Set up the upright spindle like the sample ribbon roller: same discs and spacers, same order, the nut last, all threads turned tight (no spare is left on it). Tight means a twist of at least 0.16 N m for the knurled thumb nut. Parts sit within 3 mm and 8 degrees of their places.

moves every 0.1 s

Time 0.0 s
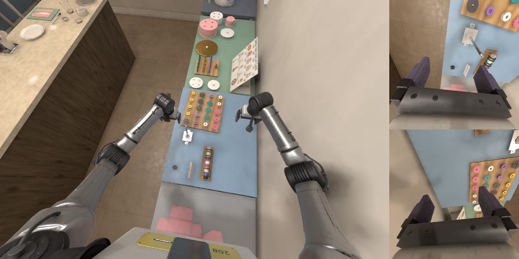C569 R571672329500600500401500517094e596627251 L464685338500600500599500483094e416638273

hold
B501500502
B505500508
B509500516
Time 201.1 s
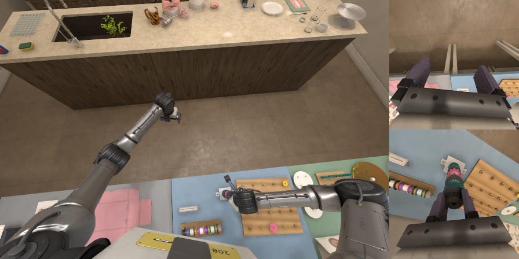C569 R552697231500600500583500556033e625615237 L465687337500600500599500485094e418640270

R500500500499554500500
R500500500499555500500
R500500500500555500500
R500500499500554500500
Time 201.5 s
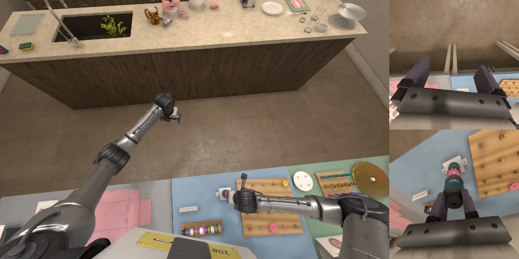C569 R552697232500600500599500487033e627620225 L465687337500600500599500485094e418640270

R500500500500554500500
R500500500500555500500
R500500500500555500500
R499500500500555500500
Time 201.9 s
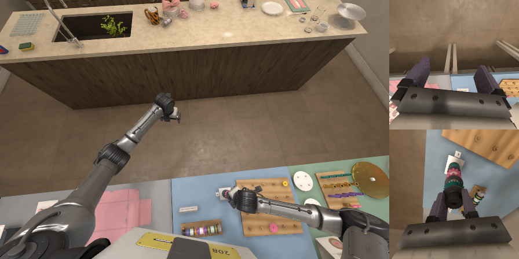C569 R552697231500600500549500413033e627625214 L465687337500600500599500485094e418640270

R499500500500554500500e498508482
R500500500500554500500
R500500500500555500500
R500500500500555500500
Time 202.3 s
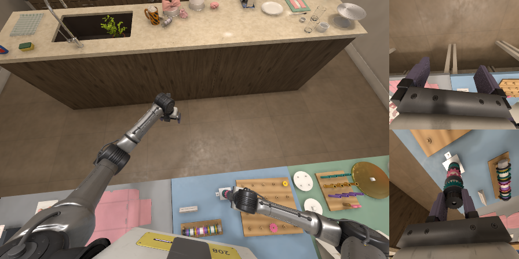C569 R552697231500600500468500405033e626628206 L465687337500600500599500485094e418640270

R499500500500555500500
R500500500500555500500
R500500500500554500500e493508480
R500500500500554500500
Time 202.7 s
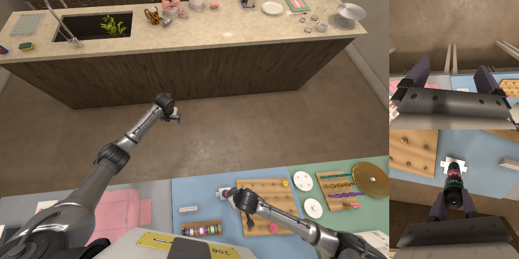C569 R552697232500600500409500459033e623632196 L465687337500600500599500485094e418640270

R500500500500554500500
R500500500500554500500
R500500500500555500500
R499500500500555500500e485510476
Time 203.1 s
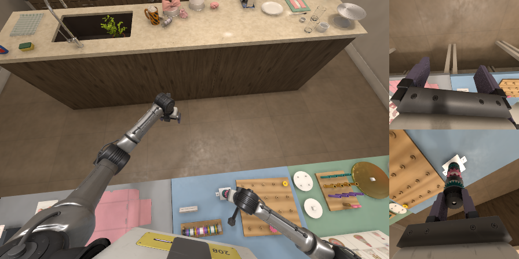C569 R552697232500600500405500530033e618636185 L465687337500600500599500485094e418640270

R499500499500555500500
R500500500500554500500
R500500500500552500500
R500500500500543500500e479508478
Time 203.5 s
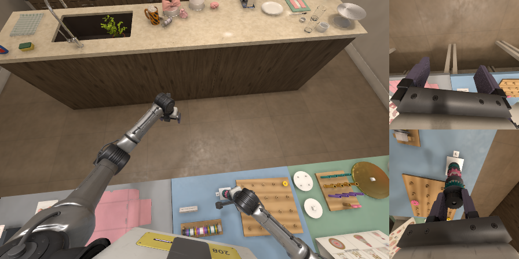C569 R552697231500600500464500593033e608641173 L465687337500600500599500485094e418640270

R500500500500534500500
R500500500500533500500
R500500500500537500500
R500500500500535500500e475507482
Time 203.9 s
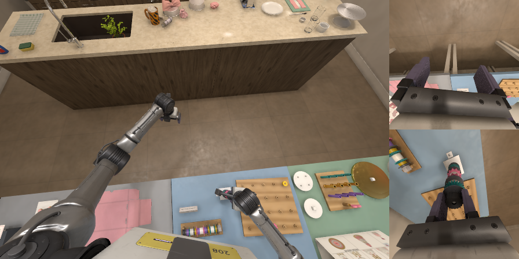C569 R552697231500600500509500600033e599644165 L465687337500600500599500485094e418640270

R500500500500531499500
R500500500500525499500
R500500500500519500500
R500500500500511500500e493502496
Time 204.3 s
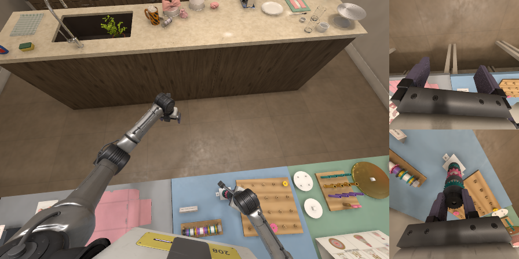C569 R552697231500600500546500589033e590646159 L465687337500600500599500485094e418640270

hold
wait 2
R500500500500500500519
hold
hold
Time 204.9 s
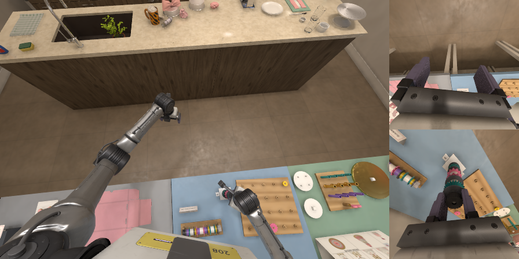C569 R552697231500600500547500588035e590646160 L465687337500600500599500485094e418640270

hold
hold
hold
R500496500
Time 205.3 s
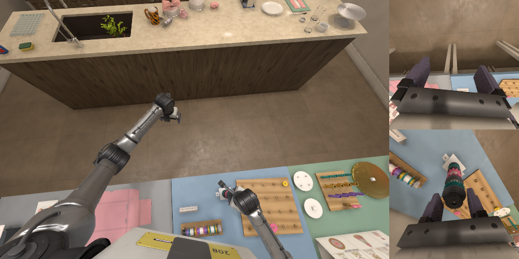C569 R552697231500600500547500588051e590646160 L465687337500600500599500485094e418640270

R500489500
R501480501
R503470504
R511472513e509502513
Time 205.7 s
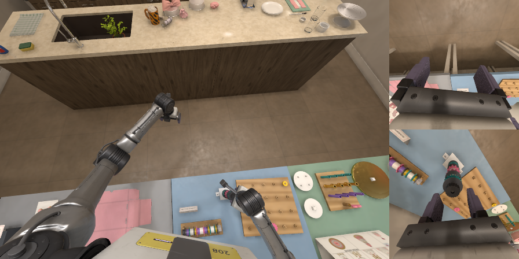C569 R553687233500600500547500588051e591646160 L465687337500600500599500485094e418640270

R522482525e514503522
R528490533e514504527
R528494533e513503527
R523497527e511502522
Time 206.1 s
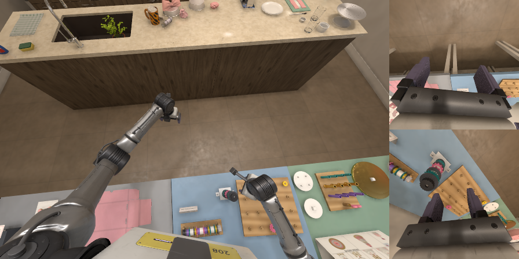C569 R564683246500600500547500588051e596648171 L465687337500600500599500485094e418640270

R517498520
R510499512
R504499504
hold
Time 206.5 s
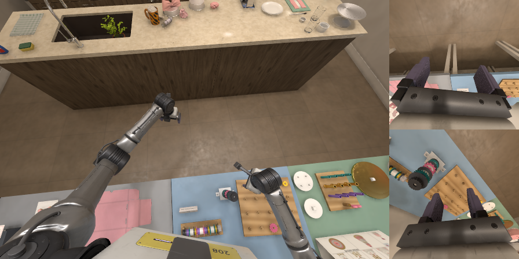C569 R568682250500600500547500588051e599648176 L465687337500600500599500485094e418640270

R500500500
hold
hold
hold
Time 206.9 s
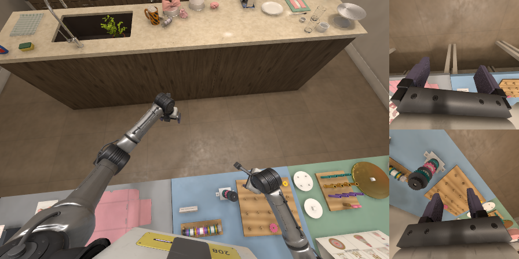C569 R568682250500600500547500588051e599648176 L465687337500600500599500485094e418640270

hold
hold
hold
hold
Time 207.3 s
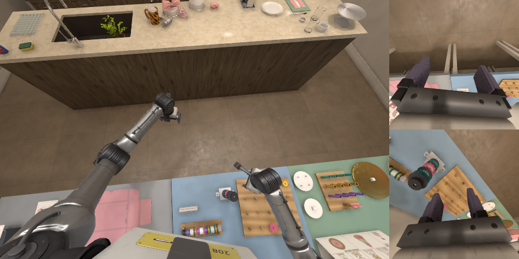C569 R568682250500600500547500588051e599648176 L465687337500600500599500485094e418640270

done
